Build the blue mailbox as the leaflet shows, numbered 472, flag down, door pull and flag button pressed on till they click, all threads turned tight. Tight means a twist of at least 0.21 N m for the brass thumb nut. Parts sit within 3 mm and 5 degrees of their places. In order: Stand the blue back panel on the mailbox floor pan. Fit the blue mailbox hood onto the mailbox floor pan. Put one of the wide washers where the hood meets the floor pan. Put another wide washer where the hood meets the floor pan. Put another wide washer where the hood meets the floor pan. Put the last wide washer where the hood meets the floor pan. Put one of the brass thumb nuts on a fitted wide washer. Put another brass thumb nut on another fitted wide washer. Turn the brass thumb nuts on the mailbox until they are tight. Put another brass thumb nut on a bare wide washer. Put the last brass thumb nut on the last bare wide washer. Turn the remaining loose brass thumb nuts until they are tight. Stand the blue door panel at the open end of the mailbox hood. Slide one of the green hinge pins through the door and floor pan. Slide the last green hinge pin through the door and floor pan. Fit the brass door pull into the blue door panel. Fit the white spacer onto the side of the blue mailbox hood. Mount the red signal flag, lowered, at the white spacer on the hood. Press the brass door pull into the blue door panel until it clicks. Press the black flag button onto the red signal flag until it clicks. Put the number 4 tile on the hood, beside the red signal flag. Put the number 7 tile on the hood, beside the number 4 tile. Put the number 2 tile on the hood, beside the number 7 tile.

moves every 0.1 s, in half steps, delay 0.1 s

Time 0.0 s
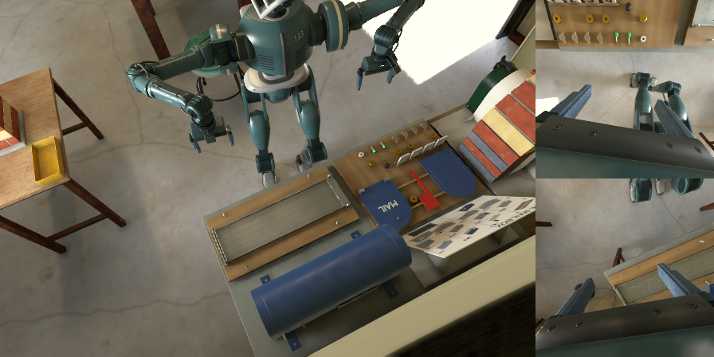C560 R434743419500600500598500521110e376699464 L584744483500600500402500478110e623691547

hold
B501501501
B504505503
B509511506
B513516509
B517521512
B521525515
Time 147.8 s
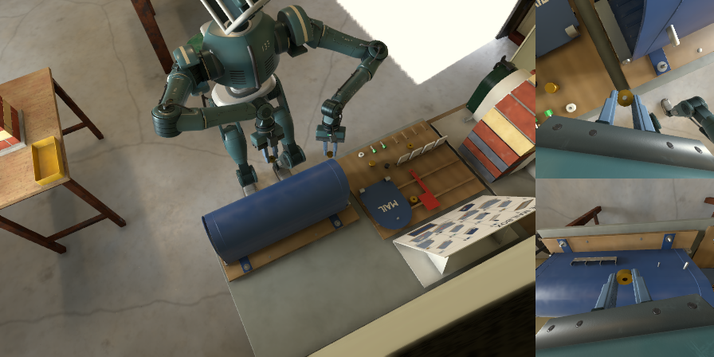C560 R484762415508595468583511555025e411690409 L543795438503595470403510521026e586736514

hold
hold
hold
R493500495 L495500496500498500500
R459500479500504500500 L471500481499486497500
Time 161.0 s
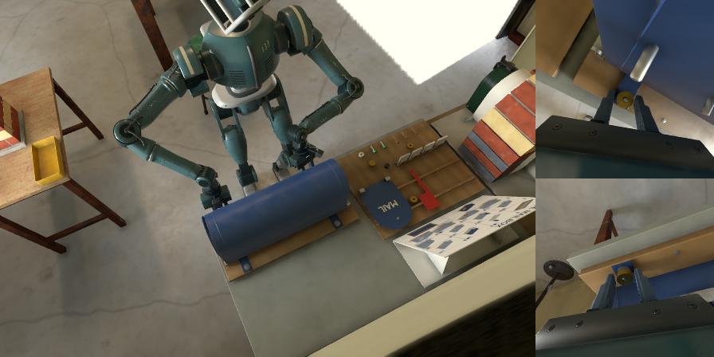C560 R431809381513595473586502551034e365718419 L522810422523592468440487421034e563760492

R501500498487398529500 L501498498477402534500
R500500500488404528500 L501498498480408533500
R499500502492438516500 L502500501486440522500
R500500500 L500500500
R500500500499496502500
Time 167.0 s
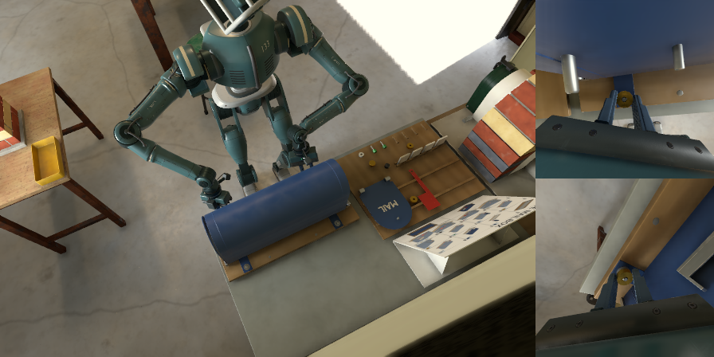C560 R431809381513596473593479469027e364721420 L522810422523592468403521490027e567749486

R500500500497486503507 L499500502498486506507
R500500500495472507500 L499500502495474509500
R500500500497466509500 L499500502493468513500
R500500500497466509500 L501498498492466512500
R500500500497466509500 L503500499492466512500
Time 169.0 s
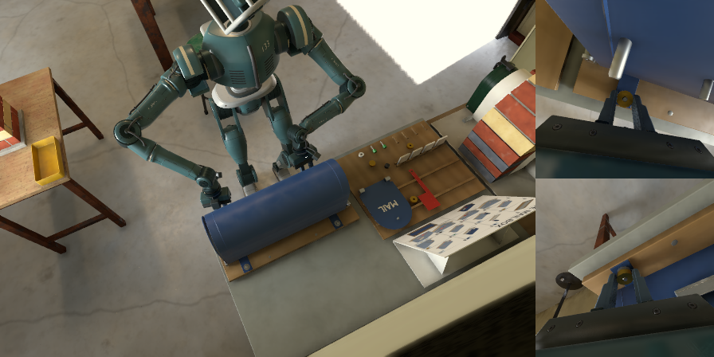C560 R431810381513595473599486497027e364720420 L522810422522592468407510464027e566753488

R500500500509562482500 L500500500514560478500
R500500500502518494510 L500498500505518493510
R500500500495464509507 L500498500492464512507
R500500500491422520500e504484495 L500500500482424526500
R500500500488400528500 L501500498478404532500
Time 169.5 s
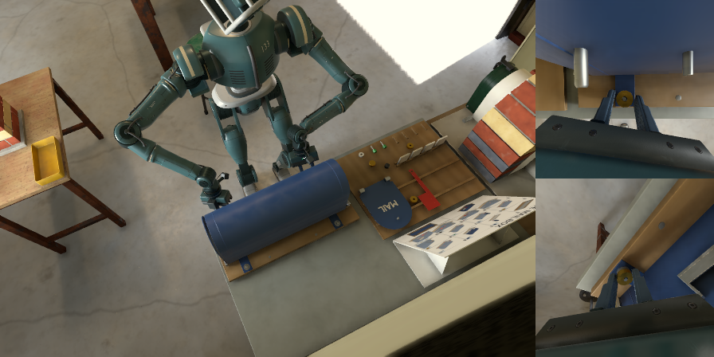C560 R431810381513595473599486497027e364720420 L522810422523592468407510464034e566753488

R500500500487398529500 L503500499477402534500e484540522
R500500500487396529500 L503500499476400536500
R501500498486398527500 L500500500476402536500
R500500500486398527500 L500500500476402536500e477542522
R500500500489410526490 L500498500480414531490
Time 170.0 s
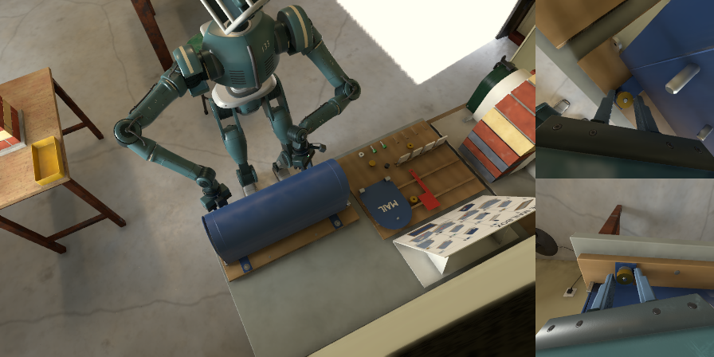C560 R431810381514595473561514578034e366716419 L522810422523592468473474407034e561764494

R500500500497480508500 L502500501495480507500
R500500500507556486500 L500500500512554479500
R500500500512594472500e494510504 L499500497520592467500e526456475
R500500500513602471500 L498500499524598464500
R500500500515602471500 L498500499524598464500
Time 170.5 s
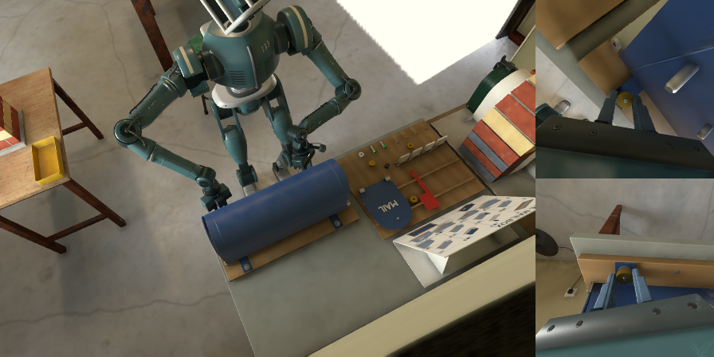C560 R431809381513595473581505558027e365717419 L522810422523592468447484417027e562762493

R499502502515602471500 L497500501524600464500
R500502500513602471500 L499502502523600466500e517452476
R500502500512596472500 L499500502522592468500
R500500500509562482500 L499500502514558478500
R500500500503520492510 L499500502505518493507
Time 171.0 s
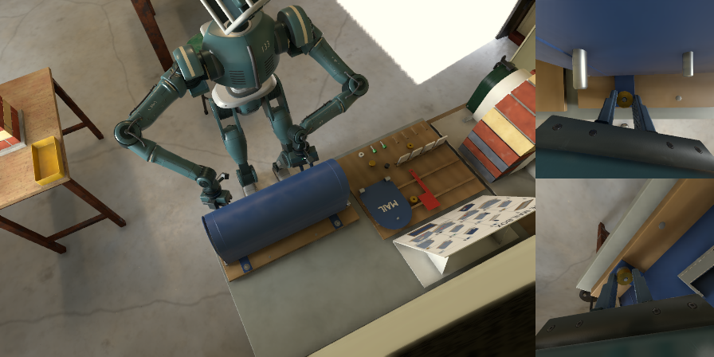C560 R431810381512596473594480471027e364721420 L522810422523592468403520488027e567749486

R500500500495464509507 L501500503493466513500
R500500500490422522500e504486495 L502500501484424526500
R502500501486400527500 L501500498478404532500
R500500500486398527500 L501500498477400534500e484540522
R500500500487398529500 L500498500476400536500
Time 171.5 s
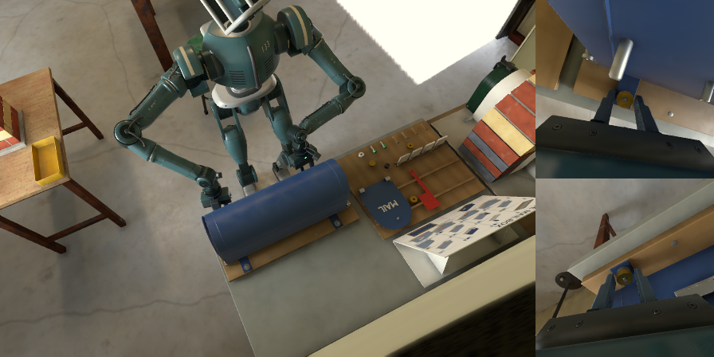C560 R431810381513595473594497534034e364719420 L522810422523592468426495433034e564758490

R500500500487398529500 L501498498476402536500
R500500500487396529500e509482493 L503500499477402534500e477542524
R498500499488404528500 L503500499478408532500
R501498498492440516500 L500500500486442521500
R500500500497476508500 L500500500495478509500
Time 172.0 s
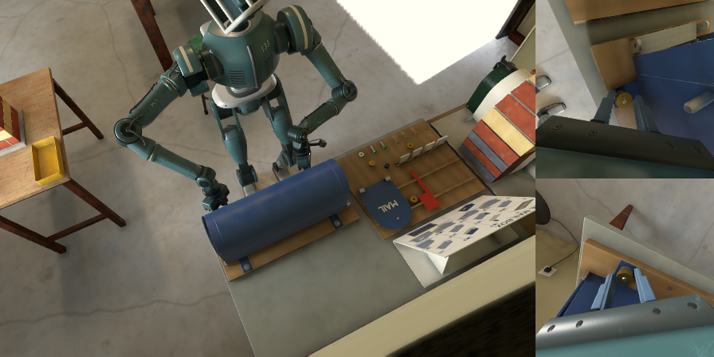C560 R431810381513595473538520590034e366715418 L522810422523592468499467405034e558767496

L500500500
hold
R500500500501504498490 L500500500501502498490
R500500500502514494500 L500500500502514494500
R500500500503526492500 L498500499506526489500
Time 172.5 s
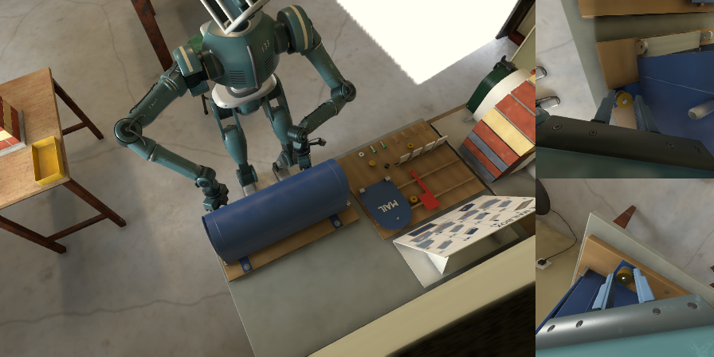C560 R431810381513595473540520589027e366715418 L522811422523592468497468405028e559767496

R500500500505534491500 L498500499508532488500
R500500500505534491500 L498500499508534488500e513482488
R500500500503534491500 L497500501508534488500
R502502501504538489500 L497500501509538486500
R502502501509562482500 L497502501514560479500
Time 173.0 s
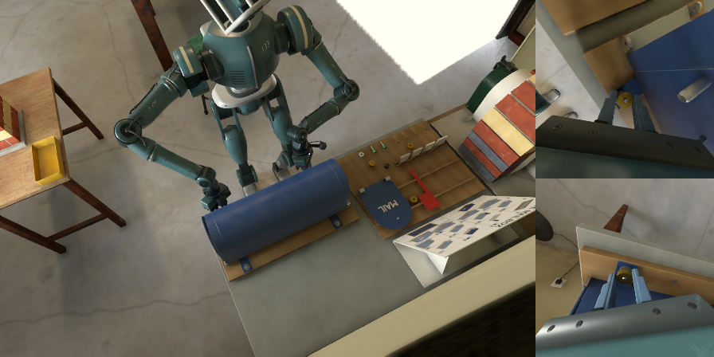C560 R431810381513595473568512573026e365717419 L522810422523592468465477409027e561763493

R502502501511586474500e497508503 L497502501519584471500e520462480
R502502501513598471500 L497502503523596466500
R502500501513600471500 L497502503525598466500
R501500503515602471500 L497502503525598466500
R501500503514596473500 L499500502522592468500e513456477
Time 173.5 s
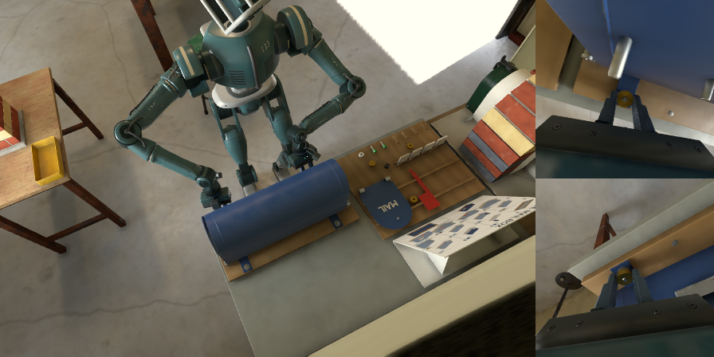C560 R431810381512595473599486496027e364720420 L522811422522592468407510465027e566753488

R500500500509562482500 L499498502514558478500
R500500500503518492510 L500498500503516492510
R500500500495464509507 L501498498492464512507
R500500500488422521500e504484495 L501498498482424527500
R500500500486400527500 L501500498477404534500
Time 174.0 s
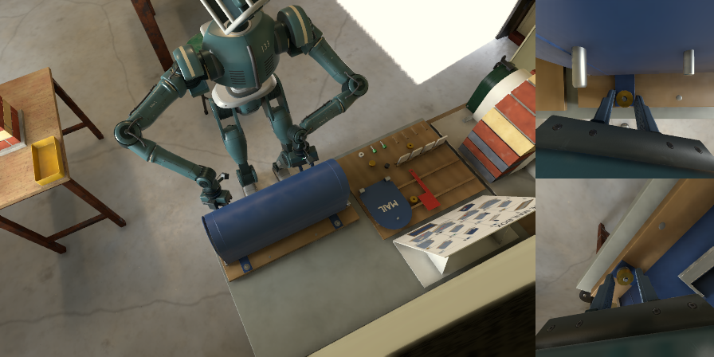C560 R431810381513595473599486497034e364720420 L522810422523592468407510463034e566753488

R500500500488398528500 L502500501477402534500e484540522
R500500500487398529500 L502498501477402534500
R501498498487398529500 L501498498476402536500
R500500500487396529500 L501500498476400536500e477542522
R498500499489410524490 L501500498480414531490
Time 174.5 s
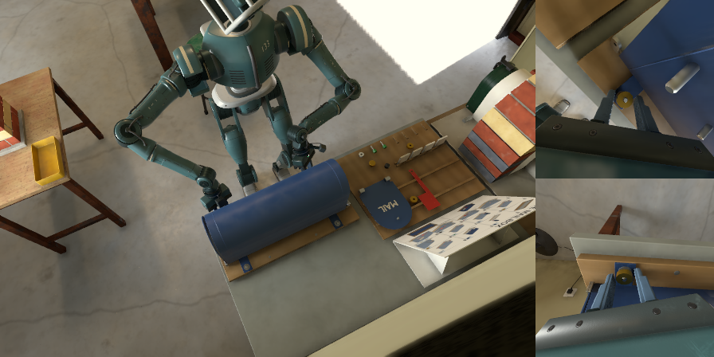C560 R431810381513595473561514578034e366716418 L522810422523592468473474407034e561764494

R498500499498480506500 L502500501495480507500
R500500500507556486500 L498500499511554481500
R500502500511594474500e494510504 L498500499520592467500e525458477
R500502500513602471500 L498500499524600464500
R500502500513602471500 L498500499524598464496
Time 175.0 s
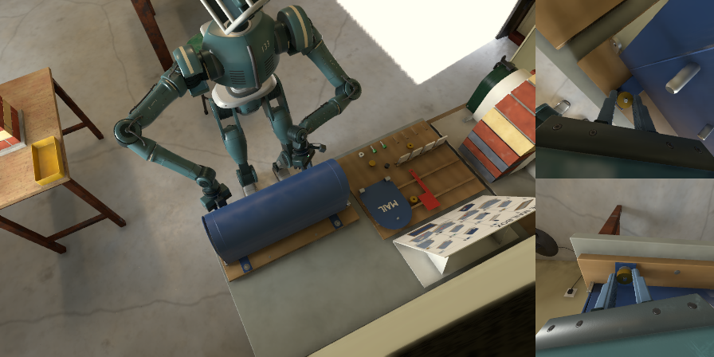C560 R431810381513595473586502550026e365718419 L522810422523592468439488422027e564759492

R500500500513604471500 L499502502524598464500e518454474
R500500500515602471500 L499502502523598466500
R500500500512594472500 L499500502522592468500
R500500500509562482500 L499500502514560478500
R500500500502520494510 L499500502505518493510
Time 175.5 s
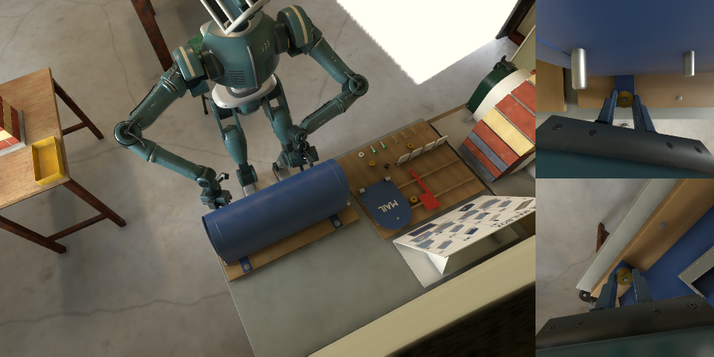C560 R431810381513595473594480474027e364721420 L522810422522592468403519486027e567751487

R500500500495464509507e503492497 L499500502492466512507
R500500500491422520500 L503498499482424526500
R500500500488402528500 L503500499480404533500e487538519
R500500500485398529500 L501500498477400534500
R500500500487396529500 L501500498476400536500
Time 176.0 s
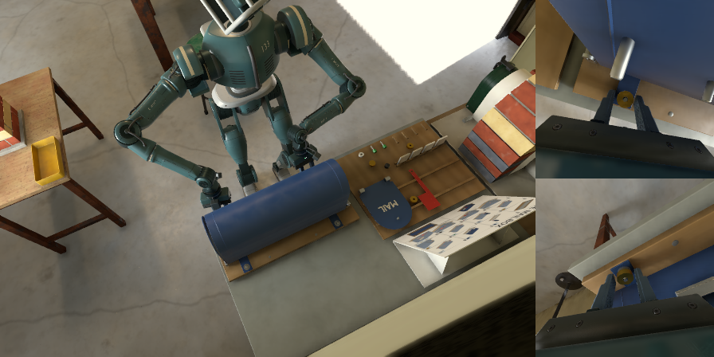C560 R431810381513595473594497533034e365719419 L522811422523592468426495433034e564757490

R500500500487396529500e509482493 L500498500476402536500e481542523
R500500500488398528500 L502498501477402534500
R500500500489412524490 L501500498479414529490
R500500500498480506500 L500502500495480507500
R500500500507554486500 L499500497511554481500e517472487
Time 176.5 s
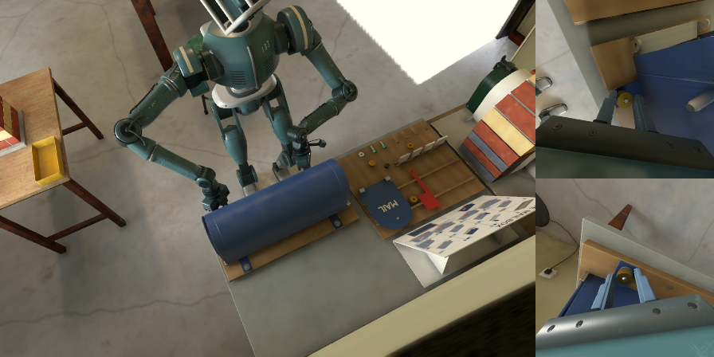C560 R431810381513595473545518587029e366716418 L522811422523592468492469405029e560766495

R500500500511594474500 L498500499520592467500
R500500500513604471500 L498500499524600464500
R500502500513604471500 L497500501524600464496e522454474
R500502500513602471500e497508503 L500502500523598466500
R500502500515602471500 L499502502523598466500
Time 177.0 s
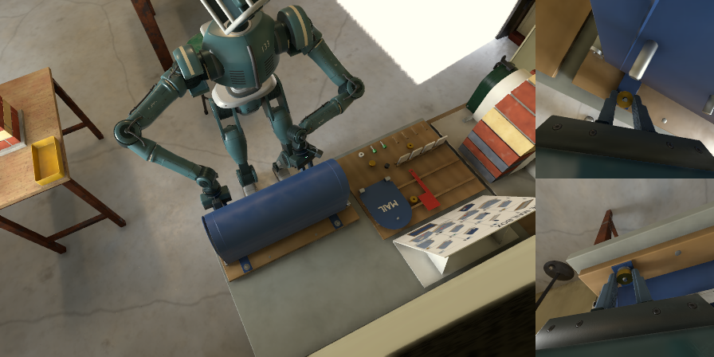C560 R431810381513595473598491515026e364719420 L522811422523592467415503448026e566754489

R500500500514596473500 L499500502522592468500
R500498500509562482500 L499500502514558478500
L499500502505522491500
R500500500
L499500502501500498500
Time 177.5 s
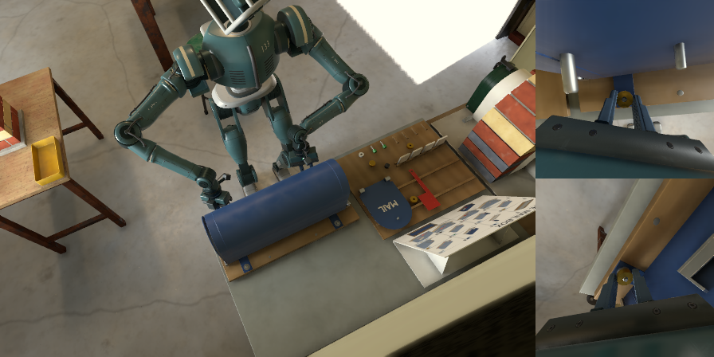C560 R431810381513596474593479469027e364721420 L522811422522592467403520490027e567749486

hold
hold
R500500500497486503507 L499500502499486504507
R500500500495472507500 L499500502495474509500
R500500500495466509500 L500498500492466512500
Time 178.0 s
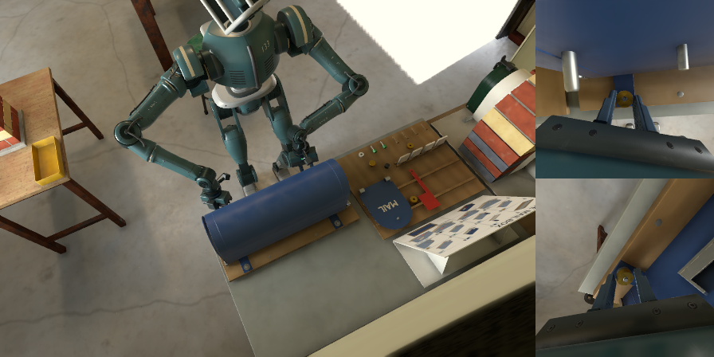C560 R431810381513595473596481479034e364721420 L522811422523592468403518481034e567751487

R500500500495466509500 L503498499492466512500
R500500500497466509500 L500500500493466513500e498510506
R500500500496462511500 L500500500491462514500
R500500500492440516500 L501500498486442521500
R500500500489414524500e506486494 L501500498481418529500
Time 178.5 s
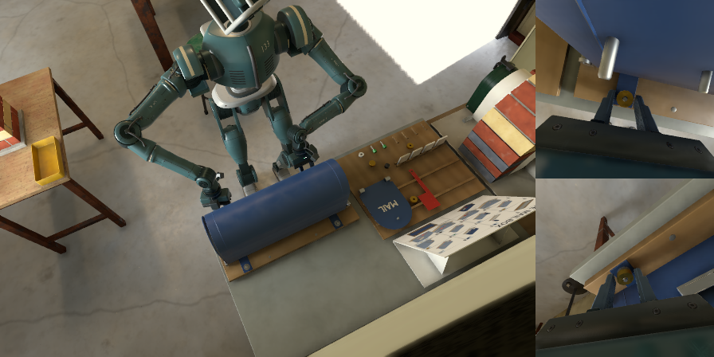C560 R431810381513595473598491517034e364720420 L522810422523592468416502446034e565755489

R500500500488400528500 L500500500479404535500e482540521
R503498499485398529500 L502500501477402534500
R500500500485398529500 L503498499477402534500
R500500500489412526490 L500500500478414531490e478536520
R500500500498482506500 L500500500495482507500
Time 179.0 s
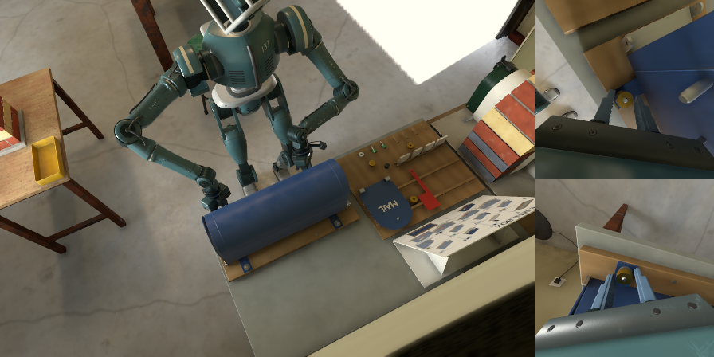C560 R431810381513595473548518586028e366716418 L522811422523592468489470405029e560766495

R500500500508556484500 L498500499511554481500
R500500500512594472500e494508504 L498500499520592467500
R500500500513602471500 L498500499524600464500
R500500500512602472500 L498502499524600464500e520454473
R500502500515602471500 L500502500523598466500
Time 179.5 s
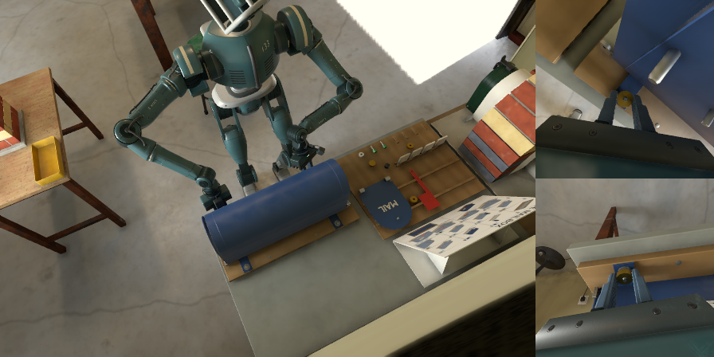C560 R431810381513595473594497533026e365719419 L522810422523592468425496434026e564757490

R500502500515602471500 L499502502523598466500
R500500500512596472500 L499500502520592467500
R500500500507562481500 L499500502514560478500e506470483
R500500500503518492510 L500498500505518493510
R500500500495464509507 L500498500492464510507
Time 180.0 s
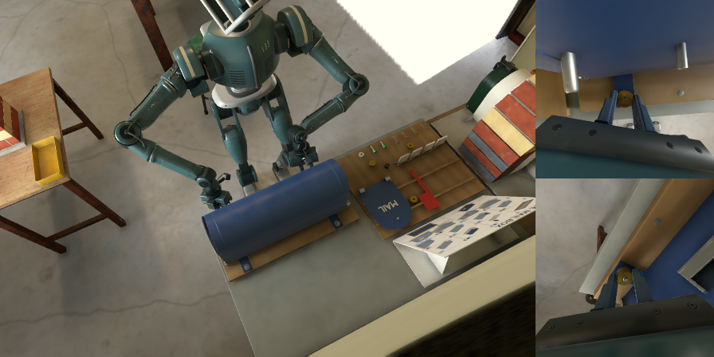C560 R431810381513595473593479470027e364721420 L522811422522592468403520490027e567749487

R500500500490422522500 L500498500482424526500
R500500500488400528500e507484492 L500500500479404535500e486542521
R500500500488398528500 L503500499476400536500
R501500498485398529500 L503500499477400534500
R502500501485396529500 L502500501477402534500e479540522
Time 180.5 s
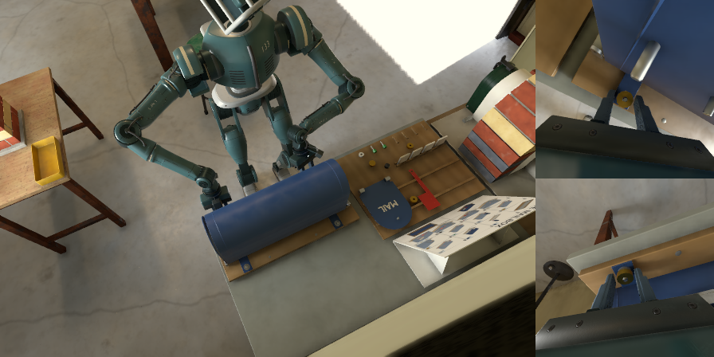C560 R431810381513595473591499542034e365719419 L522811422523592468432491427034e565757490

R500500500487396529500 L501500498477402534500
R500500500489410526490 L501498498478414531490
R500500500498480506500e503492497 L500500500495480507500
R500500500508556484500 L498500499511554481500e518474485
R500500500512596472500 L498500499520592467500
